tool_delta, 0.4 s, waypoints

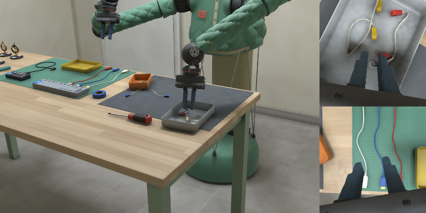R -288 441 1969, -15 91 -39, -93 1 37, 32. L 88 604 1415, -12 89 -45, -97 0 26, 17. Camera 644, -2 39 92, 100 4 0

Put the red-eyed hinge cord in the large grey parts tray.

R500500499 L522497422500500500510
